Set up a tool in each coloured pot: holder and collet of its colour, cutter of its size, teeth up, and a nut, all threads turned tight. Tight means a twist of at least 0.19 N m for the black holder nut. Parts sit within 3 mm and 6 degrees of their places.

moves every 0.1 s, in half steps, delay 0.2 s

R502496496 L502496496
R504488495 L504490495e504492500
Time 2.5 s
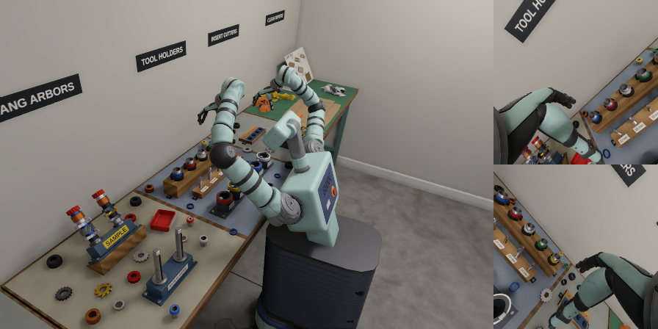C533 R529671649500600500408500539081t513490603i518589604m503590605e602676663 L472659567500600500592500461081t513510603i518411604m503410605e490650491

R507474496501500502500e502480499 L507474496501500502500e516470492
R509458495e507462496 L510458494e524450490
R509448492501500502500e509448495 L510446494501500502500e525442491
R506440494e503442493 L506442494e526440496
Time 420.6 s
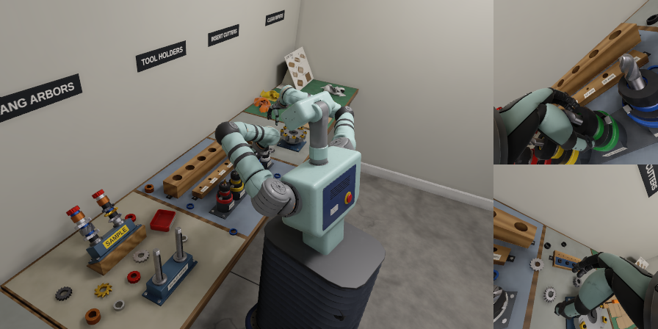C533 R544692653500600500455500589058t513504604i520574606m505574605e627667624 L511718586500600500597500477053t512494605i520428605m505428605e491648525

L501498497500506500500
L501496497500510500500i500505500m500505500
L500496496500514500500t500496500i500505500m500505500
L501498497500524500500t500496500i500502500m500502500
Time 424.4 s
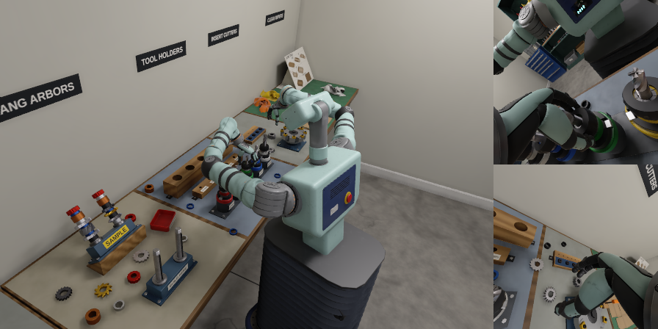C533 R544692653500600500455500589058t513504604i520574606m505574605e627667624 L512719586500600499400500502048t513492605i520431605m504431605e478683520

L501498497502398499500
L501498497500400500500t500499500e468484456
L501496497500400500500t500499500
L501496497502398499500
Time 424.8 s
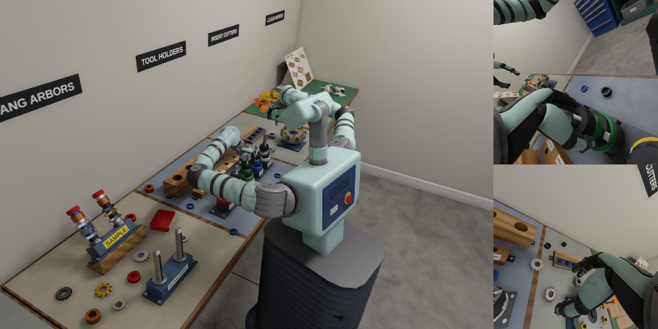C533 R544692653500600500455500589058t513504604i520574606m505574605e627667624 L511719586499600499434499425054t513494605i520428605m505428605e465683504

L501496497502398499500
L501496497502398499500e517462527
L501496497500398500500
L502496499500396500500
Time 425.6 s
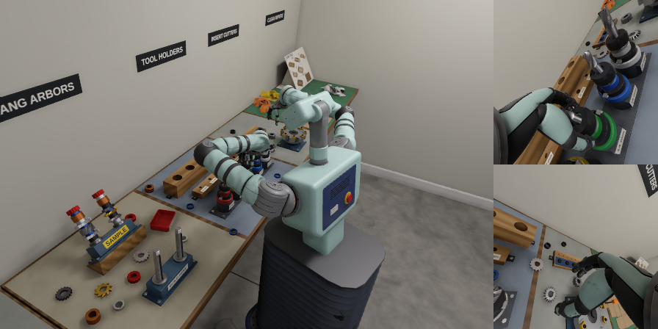C533 R544692653500600500455500589058t513504604i520574606m505574605e627667624 L512719586501600500574500433053t513493605i520428605m505428605e476659518

L501494497501432502500
L501494497501472502500
L500496496
hold
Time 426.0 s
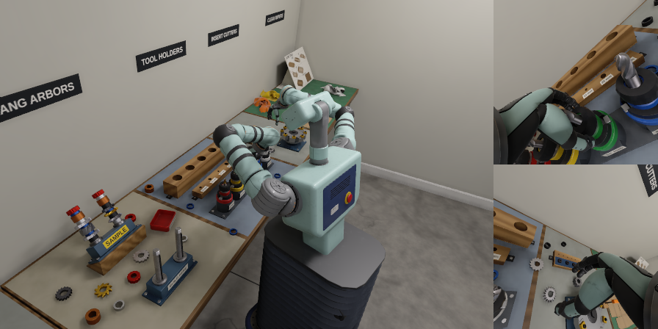C533 R544692653500600500455500589058t513504604i520574606m505574605e627667624 L512718586500600501597500476053t513493605i520428605m505428605e488651525

hold
hold
L501496497500502500500t500496500i500504500m500504500
L501498497500504500500i500505500m500505500
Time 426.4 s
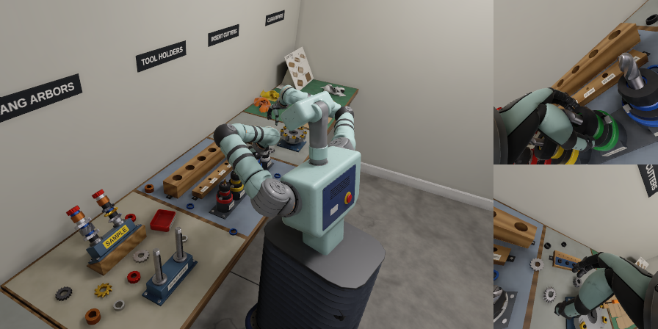C533 R544692653500600500455500589058t513504604i520574606m505574605e627667624 L512718586500600500597500476053t513493605i520428605m505428605e489650526

L501498497500508500500t500496500m500505500
L501496497500514500500t500496500i500505500m500505500
L501496497500526500500t499500500i500499500m500499500
L501498497500540500500t500493499i500503499m500503499
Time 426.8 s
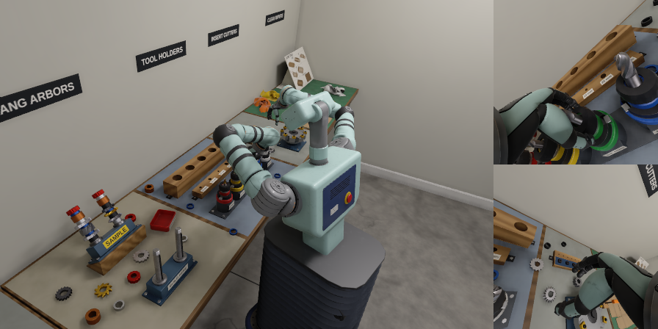C533 R544692653500600500455500589058t513504604i520574606m505574605e627667624 L511718586500600500595500470046t513490605i520432605m505432605e488651525

L502498496499564498500t500485498i500507499m500507498
L501498497499586498500t501480497i499511499m500511498
L500498496502596499500i499511499m500511498
L500496496502598499500t502480496i499513498m500513497
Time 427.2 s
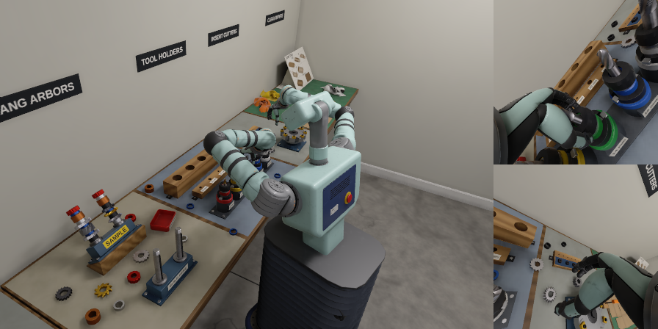C533 R544692653500600500455500589058t513504604i520574606m505574605e627667624 L512719586500600499571499430043t512488604i520432605m505432605e476659517

L502498496500598500500
L502498496500598500500
L502496496499598498500
L502496496499598498500
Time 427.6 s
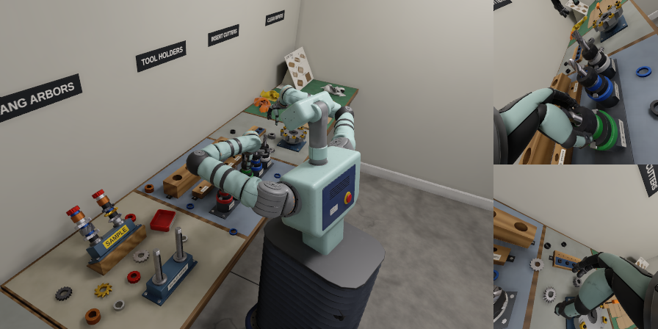C533 R544692653500600500455500589058t513504604i520574606m505574605e627667624 L511719586499600499514500401042t513487604i520432605m505433605e466670508

L502498496501598497500
L502496496501598497500
L502496496500598500500
L503496493500600500500
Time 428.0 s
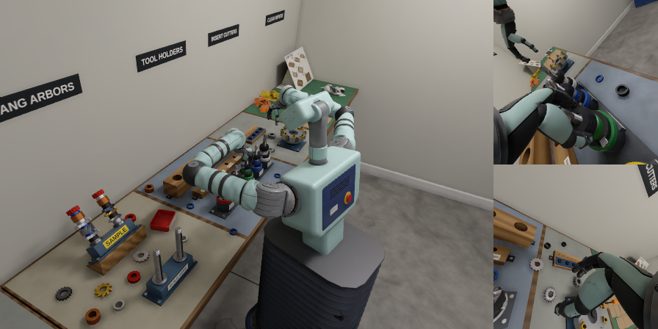C533 R544692653500600500455500589058t513504604i520574606m505574605e627667624 L511719586500600499443499418042t514488605i520432605m505433605e463678503

L501496494502600499500
L501496497502600499500
L501496497500600500500t497479496i499509499m501511498
L502496499501592502500
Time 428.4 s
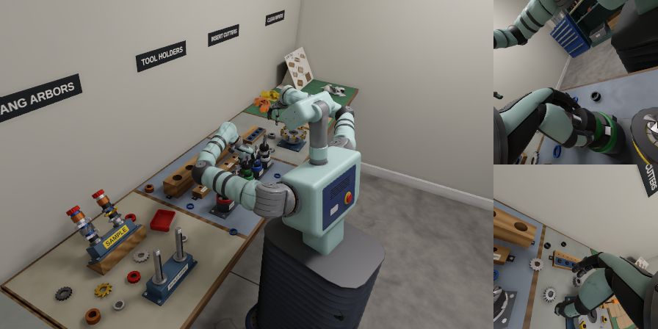C533 R544692653500600500455500589058t513504604i520574606m505574605e627667624 L511719586501600500402501478041t517488605i520434605m504434605e470683511

L502496499501558502500t492480496
L501496497499522503500t488480495
hold
Lt487481495m500511497
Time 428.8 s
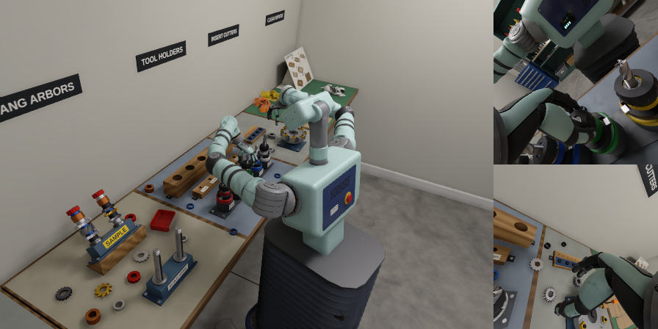C533 R544692653500600500455500589058t513504604i520574606m505574605e627667624 L511718585501600500405501531038t521486604i520436605m505434605e482680524

Lt495487498i500505500m500509498
L503494501t497496500i500502500m500503500
L503488501t500501500i500499500m500499500
L503484501501494502500t499501500
L502478499501486502500t499501500i499498500m500498500
